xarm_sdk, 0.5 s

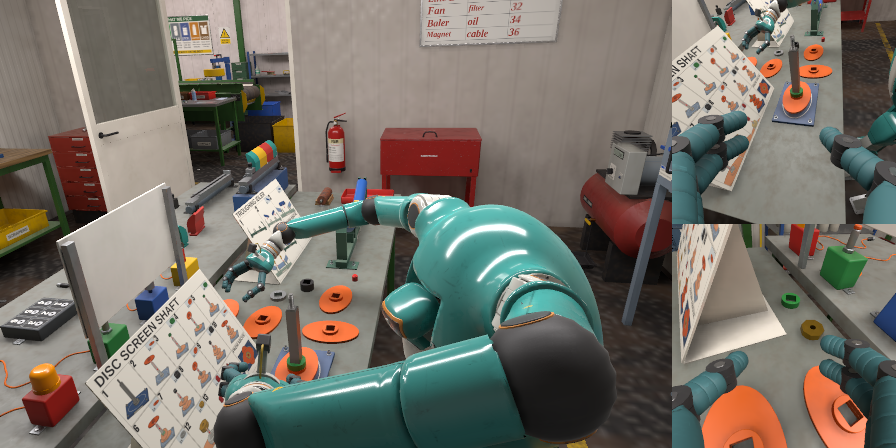R 533 -437 909, 65 58 -49, 72 -68 15, 61, tips 0 -40 146, 12 39 146, -12 38 146. L 431 162 1093, -3 -88 -48, -98 13 -17, 61, tips 0 40 146, 12 -39 147, -12 -38 146. Base. Camera 386 726 1580, -12 -92 -38, -99 15 -4
right.set_servo_cartesian([533.5, -436.5, 909.1, 162.5, -59.2, 61.9])
right.set_gripper_position(411)
right.move_thumb(0.0, -39.7, 145.5)
right.move_index(11.5, 38.6, 146.4)
right.move_middle(-11.5, 38.4, 146.4)
left.set_servo_cartesian([431.5, 161.7, 1093.3, -160.4, -59.4, -114.8])
left.set_gripper_position(412)
left.move_thumb(0.0, 39.6, 145.9)
left.move_index(11.5, -39.0, 146.8)
left.move_middle(-11.5, -38.3, 146.5)
base.move(0.0, 0.0, 0.0)

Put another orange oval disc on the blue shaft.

right.set_servo_cartesian([582.2, -512.3, 867.3, 164.2, -59.2, 35.6])
right.set_gripper_position(412)
right.move_index(11.5, 38.3, 146.4)
right.move_middle(-11.5, 38.4, 146.3)
left.set_servo_cartesian([431.7, 161.6, 1093.6, -160.3, -59.4, -114.8])
left.set_gripper_position(411)
left.move_thumb(0.0, 39.9, 145.9)
left.move_middle(-11.5, -39.2, 147.2)
base.move(0.1, 0.1, 0.0)
